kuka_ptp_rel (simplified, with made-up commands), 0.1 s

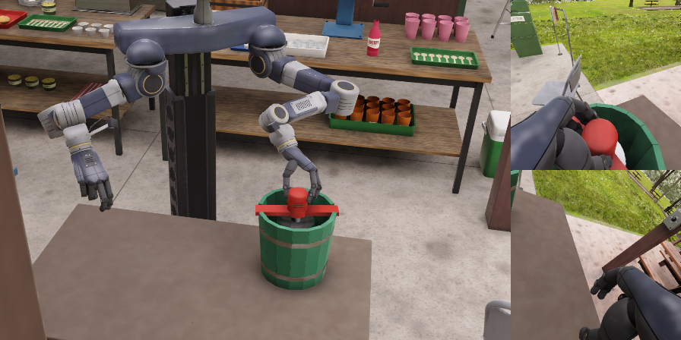R joints 84 74 -62 90 79 -80 -13, 471 -460 292, 1 -2 -100, 98 18 1, 50, tips 15 14 124, 24 79 125, 7 80 125, -10 40 66, -21 39 60. L joints 24 81 -87 94 -148 85 -50, 607 61 261, 43 -38 -82, -67 -74 -1, 47, tips 15 -17 124, 22 -79 125, 4 -79 126, -13 -70 121, -28 -72 109. Torso joints 571. Base. Camera 1901 -691 1236, -77 37 -51, 42 91 3

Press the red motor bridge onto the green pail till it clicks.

R: PTP_REL {A1 -0.17, A2 0.04, A3 -0.04, A4 -0.18, A5 -0.05, A6 0.04, A7 0.01}
R: GRIP(50.8)
L: PTP_REL {A1 -0.02, A2 -0.59, A3 -0.63, A4 -0.38, A5 -0.61, A6 -0.62, A7 0.30}
L: GRIP(32.4)
